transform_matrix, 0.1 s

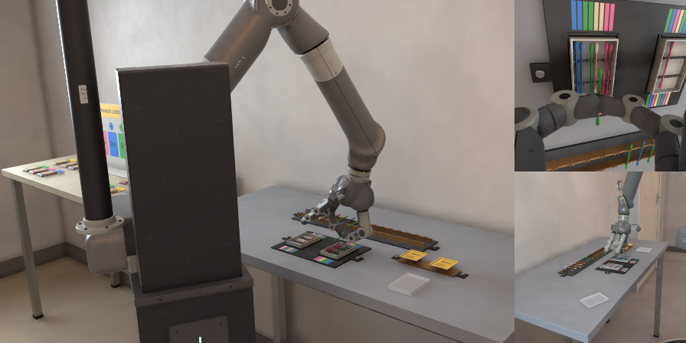R 157 -444 46, 26 13 -96, 84 46 29, 0, tips 0 -11 157, 30 108 170, 0 6 159, -30 112 168. Base. Camera -1118 135 580, 93 -26 -24, -28 -96 -5
matrix: -0.476 0.841 0.256 0.157 0.880 0.458 0.128 -0.444 -0.009 0.286 -0.958 0.046; gripper: 0.000; thumb: 0.000 -0.011 0.157; index: 0.030 0.108 0.170; middle: 0.000 0.006 0.159; ring: -0.030 0.112 0.168
base: 0.000 0.000 0.000

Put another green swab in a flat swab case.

matrix: -0.478 0.840 0.255 0.145 0.878 0.458 0.140 -0.431 0.000 0.291 -0.957 0.034; thumb: 0.000 -0.009 0.156; index: 0.030 0.112 0.168; middle: 0.000 0.004 0.159; ring: -0.030 0.113 0.167
